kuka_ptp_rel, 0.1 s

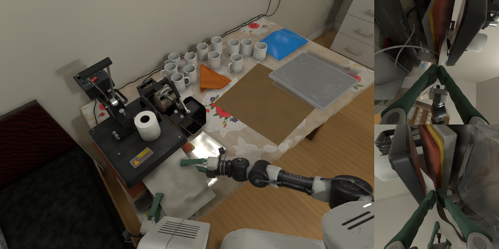R joints 87 -13 -98 58 0 10 -30, 508 390 886, 7 98 -20, -3 -19 -98, 1. L joints -32 65 -25 132 66 2 -55, 347 459 892, 98 3 -20, 20 2 98, 1. Torso joints 416. Camera 95 205 1779, 57 19 -80, 17 -98 -11

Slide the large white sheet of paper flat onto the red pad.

R: PTP_REL {A1 0.06, A2 -1.16, A3 0.07, A4 -2.35, A5 -0.39, A6 1.97, A7 0.15}
R: GRIP(0.2)
L: PTP_REL {A1 -0.08, A2 -0.17, A3 0.20, A4 -0.21, A5 0.27, A6 -0.10, A7 0.41}
L: GRIP(0.0)
